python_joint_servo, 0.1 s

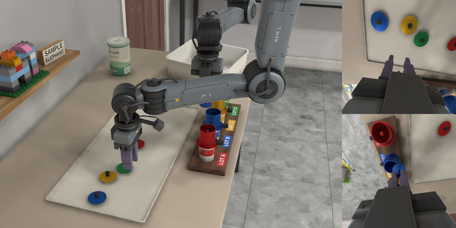R joints -17 14 -51 121 -28 -101 13, 147 -5 197, 0 0 -100, 92 -39 0, 10. L joints -3 0 -7 90 3 -87 -19, 407 200 102, 0 -1 -100, -39 -92 1, 31. Torso joints 557. Base. Camera 397 1133 830, -10 -85 -52, -99 12 -1
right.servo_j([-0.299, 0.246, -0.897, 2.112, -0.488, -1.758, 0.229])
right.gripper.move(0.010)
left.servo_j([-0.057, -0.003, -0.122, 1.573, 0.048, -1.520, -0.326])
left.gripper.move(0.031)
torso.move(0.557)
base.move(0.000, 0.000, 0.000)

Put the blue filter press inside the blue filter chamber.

right.servo_j([-0.278, 0.263, -0.981, 2.102, -0.494, -1.756, 0.317])
right.gripper.move(0.007)
left.servo_j([0.075, -0.012, -0.067, 1.393, 0.026, -1.467, -0.358])
